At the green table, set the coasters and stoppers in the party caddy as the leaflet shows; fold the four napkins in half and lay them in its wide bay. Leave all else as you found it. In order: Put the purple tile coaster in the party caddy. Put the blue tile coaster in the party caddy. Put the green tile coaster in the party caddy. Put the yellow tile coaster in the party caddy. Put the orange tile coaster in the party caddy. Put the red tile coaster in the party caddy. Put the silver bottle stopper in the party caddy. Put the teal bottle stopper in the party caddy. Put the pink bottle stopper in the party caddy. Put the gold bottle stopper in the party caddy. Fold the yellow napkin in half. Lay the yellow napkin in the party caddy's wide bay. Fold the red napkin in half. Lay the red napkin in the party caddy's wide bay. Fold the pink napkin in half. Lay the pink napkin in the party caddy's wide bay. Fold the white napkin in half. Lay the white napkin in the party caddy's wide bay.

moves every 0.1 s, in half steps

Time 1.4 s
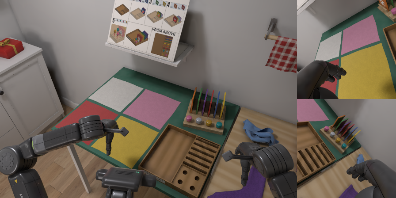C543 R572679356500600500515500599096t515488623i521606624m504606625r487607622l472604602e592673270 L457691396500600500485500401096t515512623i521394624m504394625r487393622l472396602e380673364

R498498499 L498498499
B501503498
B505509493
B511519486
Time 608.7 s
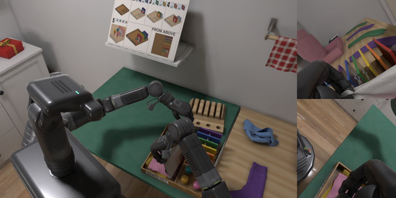C543 R508711384520597490414522546000t515544622i522555625m504555624r488551622l472552609e551689317 L536709431528595485417532545000t516456623i522443626m504444625r487449622l472447609e430690440

R502494496 L504490497
L501494498
R499498497
hold
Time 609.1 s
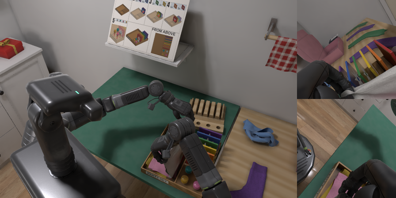C543 R509711384520597490414523546000t515544622i522555625m504555624r488551622l472552609e551688317 L537708430528595485417532545000t516456623i522443626m504444625r487449622l472447609e431690440

hold
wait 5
L501496498
R499498497 L504494495499500497500
R502498496 L511492492
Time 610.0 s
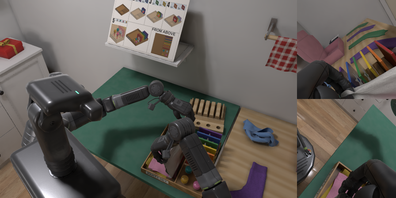C543 R509711384520597490414523546000t515544622i522555625m504555624r488551622l472552609e551688317 L538708430529594484417533545000t516456623i522443626m504444625r487449622l472447609e431690440

L515492492
R502498496 L518490491
R502498496 L517490488
R503498495 L517490488
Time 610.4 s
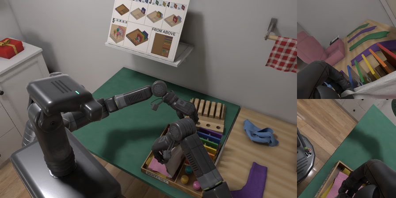C543 R510711384520597490414523546000t515544622i522555625m504555624r488551622l472552609e551688316 L541707428529594484417533545000t516456623i522443626m504444625r487449622l472447609e434689439

L519490489499500497500
R500498496 L515494492
R499498497 L509498495
L505504498
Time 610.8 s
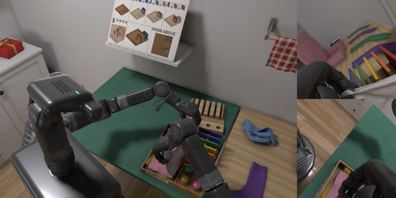C543 R510711383520597490414523546000t514544622i522555625m504555625r488551622l472552609e551688316 L544706426530594483417534545000t516456623i522443626m504444625r487449622l472447609e437689438

L503510499
L497514501
R496500498 L494512504
L490508507
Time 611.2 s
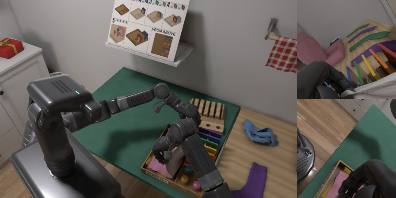C543 R510711384520597490414523546000t514544622i522555625m504555625r488551622l472552609e551688316 L544709426530594483417534545000t516456623i522443626m504444625r487449622l472447609e436690437

R494500499 L487504505
R494500499 L484504506
R494502499 L482504509
R496500500 L482502509
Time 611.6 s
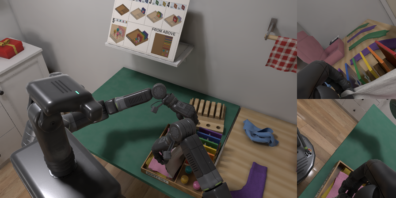C543 R509711384520597490414523546000t514544622i522555625m504555625r488551622l472552609e551689316 L541710428530594484417534545000t516456623i522443626m504444625r487449622l472447609e434691438

R495500502 L483502508
R493500501 L484504506
R494504499 L486506507
R493506501 L489508504
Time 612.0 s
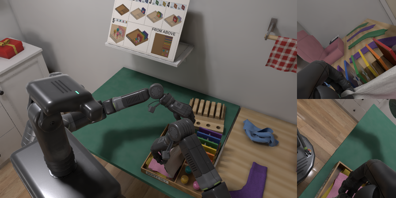C543 R508712384520597490414523546000t514544622i522555625m504555625r488551622l472552609e551689317 L538712430530594484417535545000t516456623i522443626m504444625r487449622l472447609e431692438

R493506501498500499500 L492510503
R492506503 L493512501
R492508503499500497500 L495514502
R490508502 L495514502
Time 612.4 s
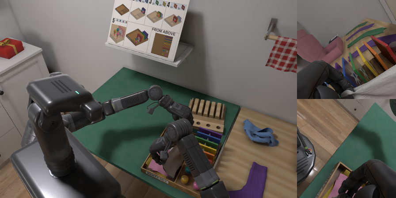C543 R507714385521597488415524546000t514544622i522555625m504555625r488551622l472552609e550690318 L537715430530594484417535545000t516456623i522443626m504444625r487449622l472447609e429694438

R491506500 L495512502
R494504499 L496508500
R496502500 L497504501
hold
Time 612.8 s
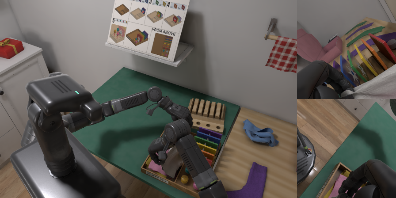C543 R506715386521597488415524546000t514544622i522555625m504555625r488551622l472552609e549690319 L536717431530594484417535545000t516456623i522443626m504444625r487449622l472447609e428695438

L498498499
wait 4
R499496497 L501496498500502500500
R502494496 L501492498502504501500
R504490495 L503486499501508503500
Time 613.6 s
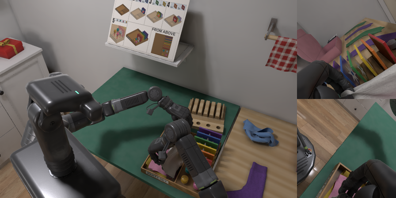C543 R506715386521597489415524546000t514544622i522555625m504555625r488551622l472552609e549690319 L536716431530594483418534546000t516456623i522443626m504444625r487449622l472447609e429694438

R505486494501500503500 L505482498503512504500
R508482493503500504500 L506476496503514504500
R508480493503500504500 L506474496503516504500
R508478493503500504500 L505472498503518504500
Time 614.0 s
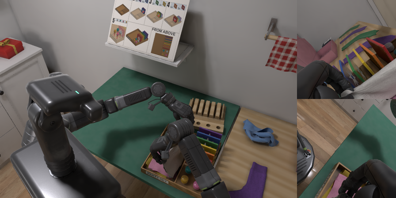C543 R508712385519598490414522546000t514544622i522555625m504555625r488551622l472552609e550689317 L537712430526595482422531554000t516456623i522443626m504444625r487449622l472447609e434690438

R509478491 L506472496505520504500
R511478492503500504500 L508472497505520504500
R511478492502500505500 L509474495505520504500
R511478492502500505500 L507476494505522504500
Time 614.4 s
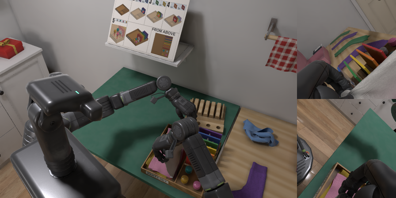C543 R510708383516598491413518547000t514544622i522555625m504555625r488551622l472552609e552688315 L539707430520596482430527565000t516456623i522443626m504445624r487449622l472447609e441684438

R511476490504500506500 L507476494505524504500
R511476490504500506500 L508478497505524504500
R511478492504500506500 L509478495505522504500
R510480493502500505500 L507480494504520502500
